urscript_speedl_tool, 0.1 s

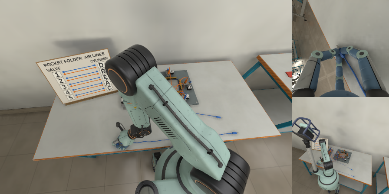R -177 737 93, -66 71 -25, 66 71 25, 7, tips 0 -11 144, 12 3 144, -11 2 144. Base. Head -5 60. Camera 1551, 0 87 50, 100 0 0

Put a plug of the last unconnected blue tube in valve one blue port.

speedl(in_tool([0.000, -0.021, -0.021, 0.00, 0.00, 0.00]), a=5)
rq_move(255)
set_thumb([0.000, 0.000, 0.000])
set_index([0.000, 0.000, 0.000])
set_middle([-0.009, -0.014, -0.001])
set_base([0.000, 0.000, 0.00])
set_head([0.00, 0.00])
